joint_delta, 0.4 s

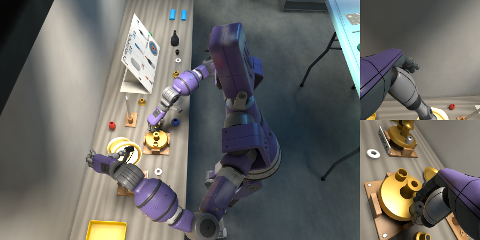R joints 33 54 -45 116 45 -51 8, 392 -159 74, -1 0 -100, 76 65 0, 22, tips 15 26 125, 24 63 126, 7 63 126, -10 40 66. L joints 79 66 -37 101 97 -63 51, 517 231 475, 7 -76 -64, -100 -9 0, 96, tips 15 12 123, 21 -106 124, 4 -106 125, -13 -107 122. Torso joints 510. Base. Camera 234 832 1522, 2 -59 -81, -100 -6 2

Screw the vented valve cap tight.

R420421560558248350798483t501515496i499492498m499494498r500500497 L500500500500501500499500
